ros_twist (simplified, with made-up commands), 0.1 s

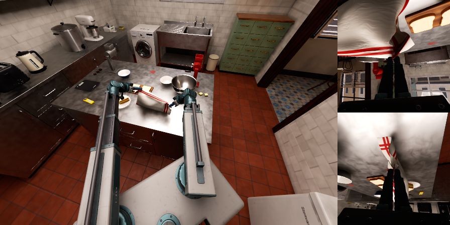R 534 -343 167, 55 20 -81, -34 94 1, 3. L 775 -194 221, 33 -74 -58, 92 40 0, 3. Camera 28 -39 816, 54 -31 -78, -49 -87 0

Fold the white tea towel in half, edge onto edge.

right_twist: {linear: {x: 0.035, y: -0.090, z: -0.012}, angular: {x: -0.43, y: -0.05, z: 0.22}}
right_gripper: {position: 0.005}
left_twist: {linear: {x: 0.005, y: -0.061, z: 0.011}, angular: {x: -0.06, y: -0.01, z: 0.17}}
left_gripper: {position: 0.006}
